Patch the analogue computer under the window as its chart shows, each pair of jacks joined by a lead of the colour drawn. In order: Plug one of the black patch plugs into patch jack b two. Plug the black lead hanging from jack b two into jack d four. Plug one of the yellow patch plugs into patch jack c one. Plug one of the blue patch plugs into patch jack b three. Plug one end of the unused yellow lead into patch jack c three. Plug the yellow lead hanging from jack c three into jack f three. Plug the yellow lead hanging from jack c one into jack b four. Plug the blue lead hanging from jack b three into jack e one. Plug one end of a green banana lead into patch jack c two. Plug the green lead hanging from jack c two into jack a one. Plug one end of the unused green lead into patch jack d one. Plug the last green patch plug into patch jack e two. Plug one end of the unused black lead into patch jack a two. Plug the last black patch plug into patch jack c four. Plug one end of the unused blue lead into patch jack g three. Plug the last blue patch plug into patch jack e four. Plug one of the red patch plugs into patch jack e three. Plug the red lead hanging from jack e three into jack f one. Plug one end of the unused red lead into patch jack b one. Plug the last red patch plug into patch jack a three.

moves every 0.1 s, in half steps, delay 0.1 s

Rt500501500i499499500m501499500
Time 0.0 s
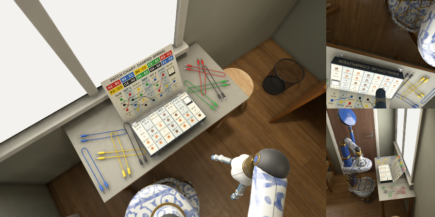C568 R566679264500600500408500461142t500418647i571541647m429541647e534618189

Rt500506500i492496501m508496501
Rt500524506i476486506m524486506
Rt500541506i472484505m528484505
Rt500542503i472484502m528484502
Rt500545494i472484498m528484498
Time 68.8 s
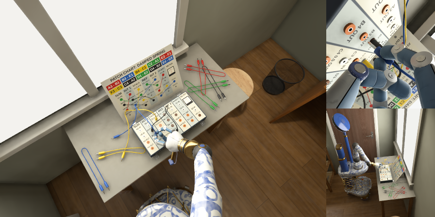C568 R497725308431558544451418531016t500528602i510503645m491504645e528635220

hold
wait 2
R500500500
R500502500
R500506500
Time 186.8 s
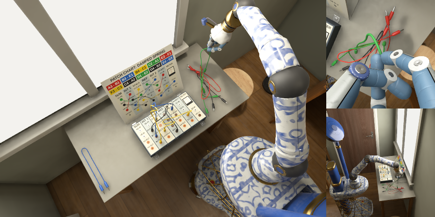C568 R556688406472596509579517558011t500528602i502507644m496497644e591620321

R485516535505500502500
R491506519
R496502506
hold
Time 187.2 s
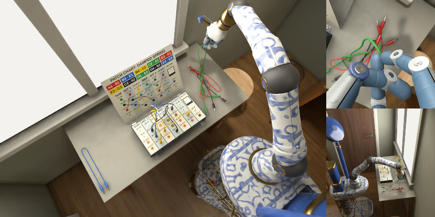C568 R554690411472595511579517559011t500528602i502507644m496497644e590624325

hold
hold
hold
hold
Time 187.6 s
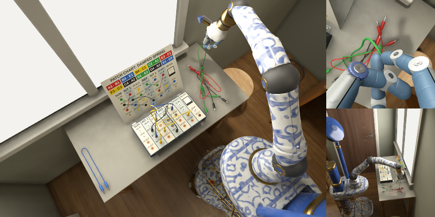C568 R553690411472595511579517559011t500528602i502507644m496497644e590624325

hold
hold
hold
hold
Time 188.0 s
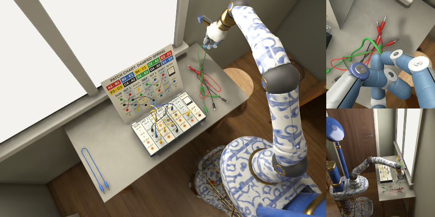C568 R553690411472595511579517559011t500528602i502507644m496497644e590624325

hold
R498498501
R485496505501500502500
R468496508
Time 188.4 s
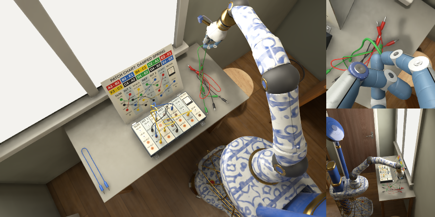C568 R552689411471595511579517559011t500528602i502507644m496497644e589624325

R458496510503500503500
R456492513506502504500
R456486513506502504500
R457480513506500504500
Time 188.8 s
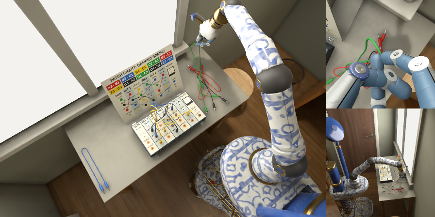C568 R542688414469594515579517559011t500528602i502507644m496497644e586628327

R467472510506500504500
R475462509506500504500
R485454505507500506500
R494452501507502506500
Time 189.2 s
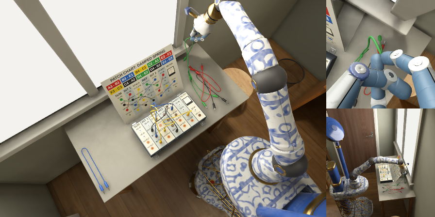C568 R537681416467593518579516559011t500528602i502507644m496497644e585630328

R500450496506502504500
R503450492504500505500
R506450489504500505500
R509454487506500504500
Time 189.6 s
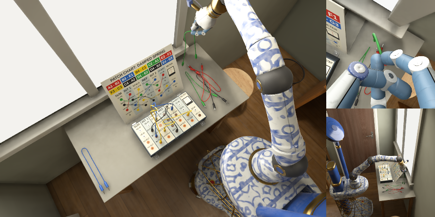C568 R537669414463590523579517560011t500528602i502507644m496497644e587625325

R508458488
R507464490
R505482496500500500500
R501494497
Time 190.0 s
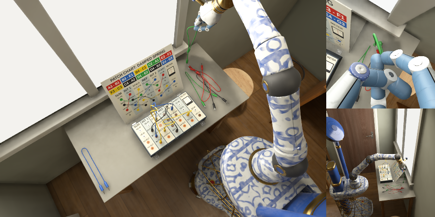C568 R538662412462589525578516560011t500528602i502507644m496497644e589622322

hold
hold
hold
hold
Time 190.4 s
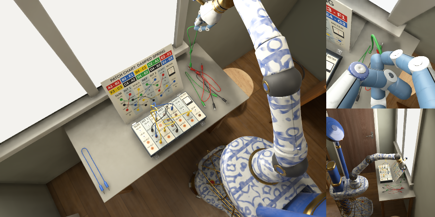C568 R538662412462589525578516560011t500528602i502507644m496497644e589622322

hold
hold
hold
hold
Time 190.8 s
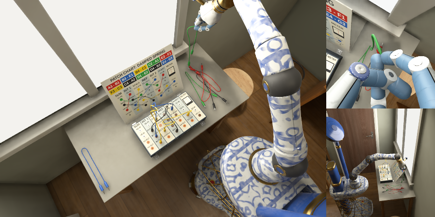C568 R538662412462589525578516560011t500528602i502507644m496497644e589622322

hold
R510484489
R520466476497500499500
R530446460497500497500
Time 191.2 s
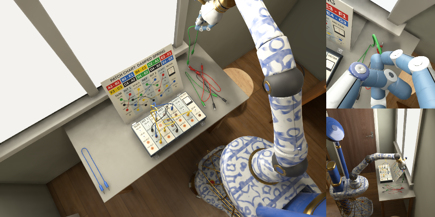C568 R540659411462589524578516560011t500528602i502507644m496497644e589620321

R538436452494500496500
R542434442493500494500
R544438436491500495500
R545446429490498493500
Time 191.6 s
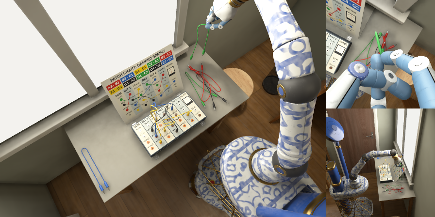C568 R548646399465591521579517559011t500528602i502507644m496497644e594614314

R546452427490498493500
R546456422490500493500
R545460419490500493500
R544464417490498493500
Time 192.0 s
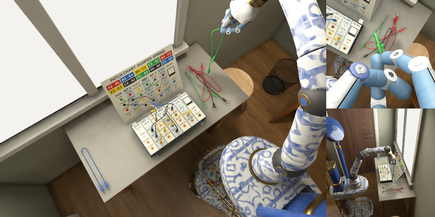C568 R558636383469594515579517559011t500528602i502507644m496497644e600606302

R545464419490498493500
R545462419490500493500
R543462419490500493500
R543464419492498493500
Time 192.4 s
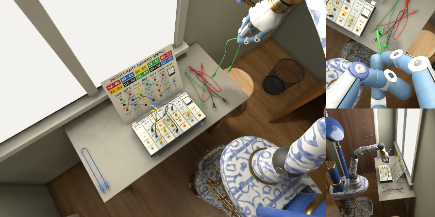C568 R568628365472596509580517558011t500528602i502507644m496497644e609601290

R541466425493498494500
R534472439494500496500
R524482456495500498500
R510492478
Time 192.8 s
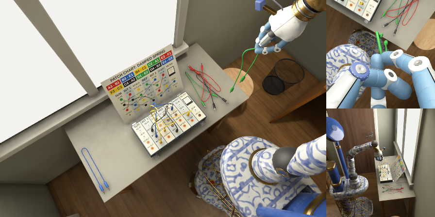C568 R577621349475597505580517558011t500528602i502507644m496497644e619598279

R504496494
R500500500
R500500500499500498500
hold
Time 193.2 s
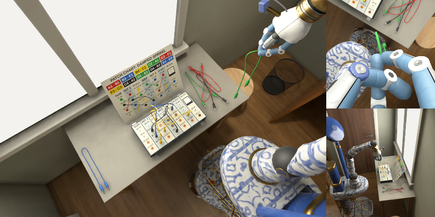C568 R577620348476597505580517558011t500528602i502507644m496497644e619598279

hold
hold
hold
hold
